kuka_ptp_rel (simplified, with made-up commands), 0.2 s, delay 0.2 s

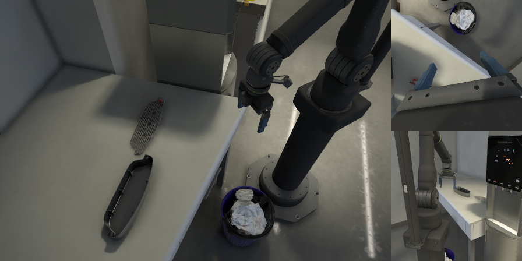R joints 2 17 107 1 56 2, 427 -8 212, 0 1 -100, 6 100 1, 107. Camera 864 397 879, -30 -53 -79, -87 50 0

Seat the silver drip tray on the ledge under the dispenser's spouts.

PTP_REL {A1 0.57, A2 6.01, A3 -6.42, A4 3.91, A5 -0.50, A6 11.63}
GRIP(35.8)
